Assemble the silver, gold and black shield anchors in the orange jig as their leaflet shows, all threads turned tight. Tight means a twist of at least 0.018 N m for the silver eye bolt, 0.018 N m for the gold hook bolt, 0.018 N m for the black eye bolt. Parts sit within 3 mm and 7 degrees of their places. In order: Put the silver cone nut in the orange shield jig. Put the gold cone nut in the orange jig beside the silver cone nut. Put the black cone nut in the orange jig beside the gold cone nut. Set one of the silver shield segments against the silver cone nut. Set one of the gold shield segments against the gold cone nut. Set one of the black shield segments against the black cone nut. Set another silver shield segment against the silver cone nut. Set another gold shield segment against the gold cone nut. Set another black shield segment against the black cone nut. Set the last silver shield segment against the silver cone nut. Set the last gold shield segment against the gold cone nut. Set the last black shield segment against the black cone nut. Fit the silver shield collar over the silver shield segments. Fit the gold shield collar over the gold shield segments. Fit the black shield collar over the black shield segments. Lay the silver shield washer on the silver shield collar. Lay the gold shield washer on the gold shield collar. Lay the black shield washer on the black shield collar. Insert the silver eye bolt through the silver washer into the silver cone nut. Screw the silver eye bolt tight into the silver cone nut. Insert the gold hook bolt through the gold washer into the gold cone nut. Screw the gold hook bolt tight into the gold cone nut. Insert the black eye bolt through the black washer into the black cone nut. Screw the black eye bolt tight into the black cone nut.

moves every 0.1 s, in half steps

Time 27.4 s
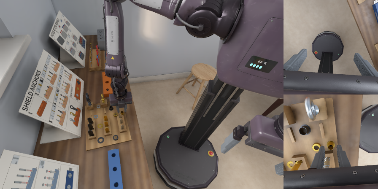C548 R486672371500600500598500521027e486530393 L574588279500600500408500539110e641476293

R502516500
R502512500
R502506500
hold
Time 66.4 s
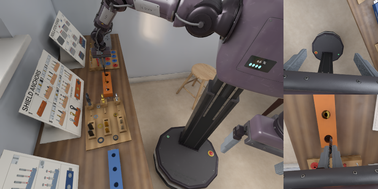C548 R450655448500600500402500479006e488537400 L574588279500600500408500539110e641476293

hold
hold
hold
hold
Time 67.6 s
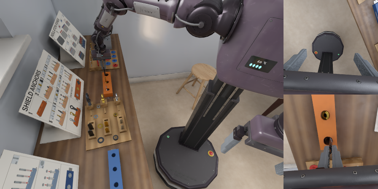C548 R450659447500600501402500479006e488540400 L574588279500600500408500539110e641476293

R502516500
R504514501498500502500
R504510501
hold
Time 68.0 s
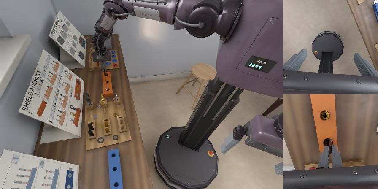C548 R450662447500600500402500479006e488544401 L574588279500600500408500539110e641476293

R502500500
hold
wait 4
R504498499
hold
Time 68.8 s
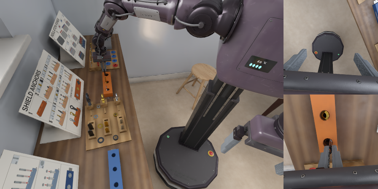C548 R450663447500600500402500479006e488544401 L574588279500600500408500539110e641476293

hold
R502498498500500500510
hold
hold
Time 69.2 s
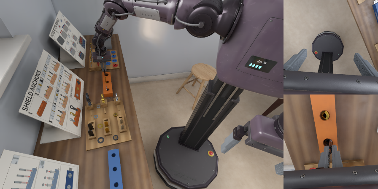C548 R450663447500600500402500480008e488544401 L574588279500600500408500539110e641476293

hold
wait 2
R504496501
R504492501
R502488498500500500504
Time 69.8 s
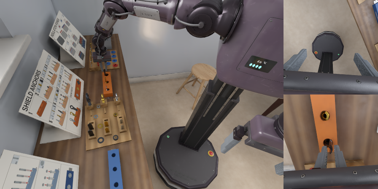C548 R450662447500600500402500480016e488543401 L574588279500600500408500539110e641476293

R506482489500504500500
R512476478500512500500
R519478456500520500500
R528484436500528500500
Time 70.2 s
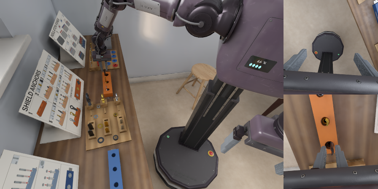C548 R451659444500600500401500486020e488534400 L574588279500600500408500539110e641476293

R532488424500534500500
R533492420500536500500
R535494420500538500500
R535494420500538500500
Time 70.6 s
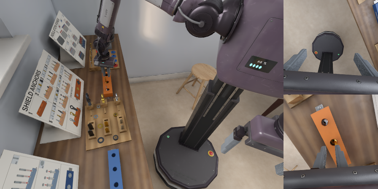C548 R459656425500600500401500515020e489521397 L574588279500600500408500539110e641476293

R533494420498538500500
R533494420498538500500
R533494420500536498500
R535496420500536498500
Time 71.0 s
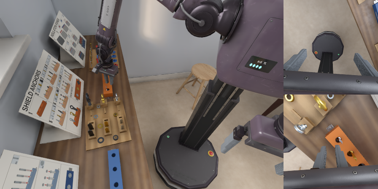C548 R465656409500600500408500539020e492514397 L574588279500600500408500539110e641476293

R533496420500538500500e508490511
R533496420500538500500
R533496420500536500500
R535500420500536500500
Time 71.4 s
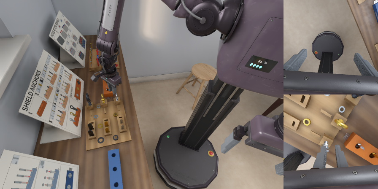C548 R473655389500600500425500566020e493512399 L574588279500600500408500539110e641476293

R533504418498538500500
R533508420500538500500
R535510420500538500500
R535512420500536500500
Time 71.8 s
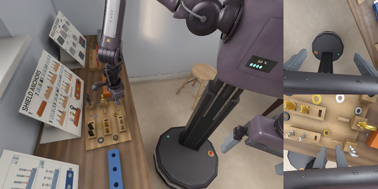C548 R480657371500600500447500585020e491518400 L574588279500600500408500539110e641476293

R533514422500536500500
R532516426500534500500
R525520443500526500500
R516520462500518500500
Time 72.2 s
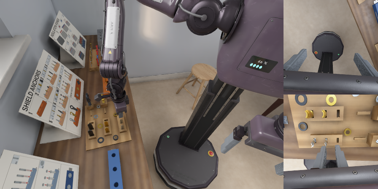C548 R486661356500600500469500595020e488529399 L574588279500600500408500539110e641476293

R509514479498510502500
R505508493
R504502501500502500500
hold
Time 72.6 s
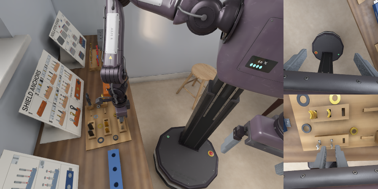C548 R487663353500600500474500597020e487533398 L574588279500600500408500539110e641476293

hold
R502504502
R501510504
R501514504
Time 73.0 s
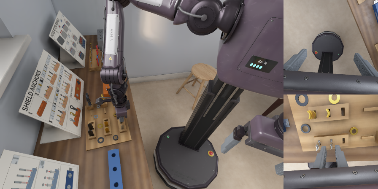C548 R487664353500600500474500597020e487534398 L574588279500600500408500539110e641476293

R502516502
R502512502
R504506503500500500480
hold
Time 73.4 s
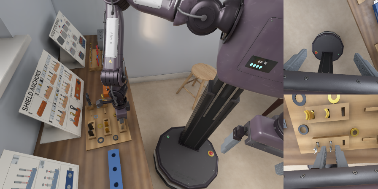C548 R487667353500600500474500597020e487536397 L574588279500600500408500539110e641476293

hold
R502498500
hold
hold
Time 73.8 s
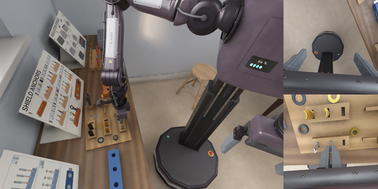C548 R487667353500600500474500597004e487536397 L574588279500600500408500539110e641476293

hold
R502494500
R502488500
R502476500
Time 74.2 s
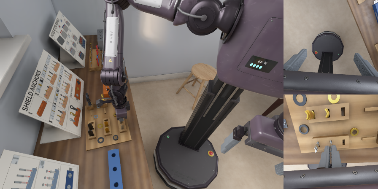C548 R487666353500600500474500597003e487535398 L574588279500600500408500539110e641476293

R502462502
R501446504500504500500
R501438508500510500500
R495444521500526500500
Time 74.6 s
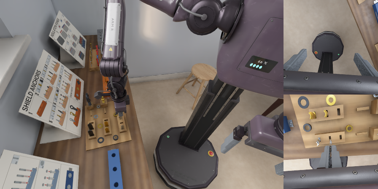C548 R486654355500600500480500598003e489526400 L574588279500600500408500539110e641476293

R486456534500544500500
R483470546500560500500
R479480555500572500500
R477484557500576500500e521474520
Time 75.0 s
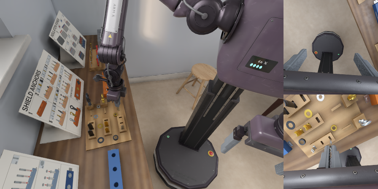C548 R481648365500600500528500596003e494515402 L574588279500600500408500539110e641476293

R477484557500576500500
R476484559500574500500
R476484559500574500500
R477484557500576500500
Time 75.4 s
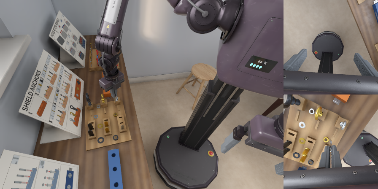C548 R476645377500600500576500565003e498510407 L574588279500600500408500539110e641476293

R477486557500576500500
R479494557500576500500
R476502559500576500500
R478514559500576500500
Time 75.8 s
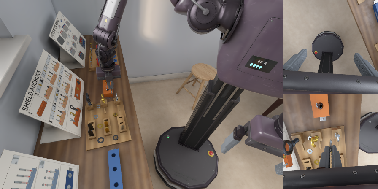C548 R471645388500600500598500520003e502509410 L574588279500600500408500539110e641476293

R477524557500576500500
R477530557500576500500
R477530557500576500500
R479532555500574500500
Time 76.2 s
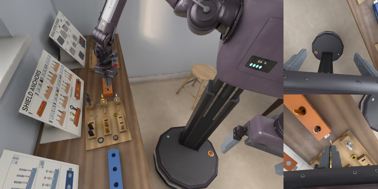C548 R464652402501600499590499456003e501515412 L574588279500600500408500539110e641476293

R480532551502568502500
R485530542502554502500
R491526529500538500500
R496518515500520500500
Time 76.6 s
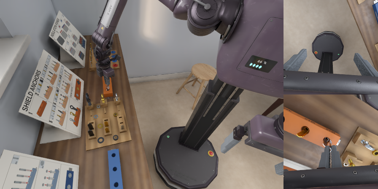C548 R461659410500600500568500427003e498521413 L574588279500600500408500539110e641476293

R499508506
hold
R504498501500500500500
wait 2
R502500502
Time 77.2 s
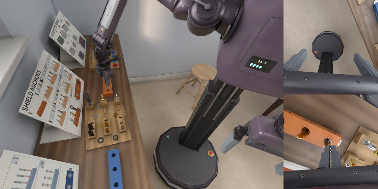C548 R461659410500600500567500426003e498522413 L574588279500600500408500539110e641476293

hold
R499502504500502500500
R499504504
R500508502
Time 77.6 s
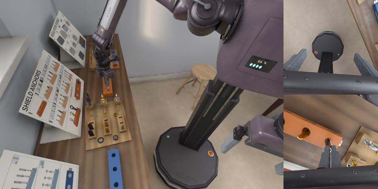C548 R461660411500600500567500425003e497523412 L574588279500600500408500539110e641476293

R500512502
R502516502
R504516501
R502510500500500502500
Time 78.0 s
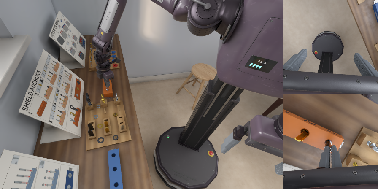C548 R460664411500600500567500426003e496526411 L574588279500600500408500539110e641476293

R502504502
hold
hold
R502498500
hold
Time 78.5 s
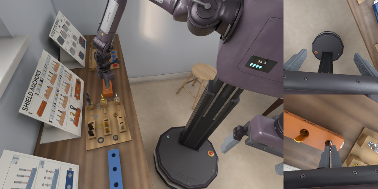C548 R460665411500600500567500426003e495526411 L574588279500600500408500539110e641476293

R502500500500500500512
hold
hold
hold
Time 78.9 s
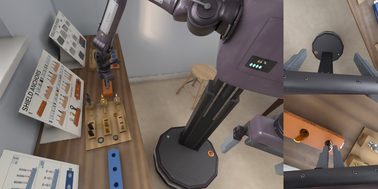C548 R460665411500600500567500426010e495527411 L574588279500600500408500539110e641476293

hold
hold
hold
R502494500
R502488498500498500505e505498507
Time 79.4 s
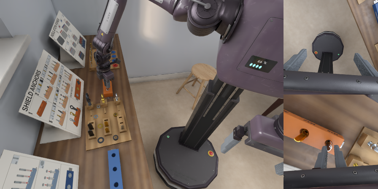C548 R460665411500600500567500426015e495526411 L574588279500600500408500539110e641476293

R504480490500488500500
R505472481500474500500
R507466467500456500500
R510462451500442500500
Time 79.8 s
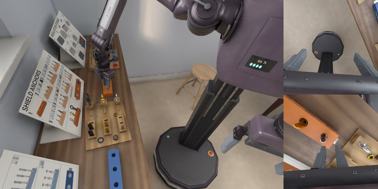C548 R461658405500600500583500445020e497522412 L574588279500600500408500539110e641476293

R509462445500432500500
R509466443500428500500
R509474441500428500500
R509482441500428500500
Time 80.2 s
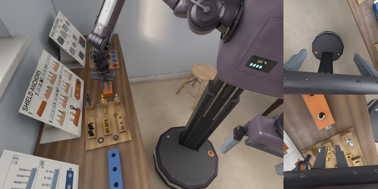C548 R463652392500600500600500496020e498517410 L574588279500600500408500539110e641476293

R509490443500428500500
R509496443500428500500
R509502443500428500500
R511506441500428500500
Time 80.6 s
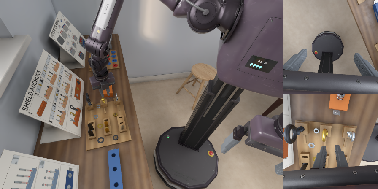C548 R464651381500600500590500543020e495517407 L574588279500600500408500539110e641476293

R511508441500428500500
R509508443500428500500
R507510442500428502500
R507510442500430502500
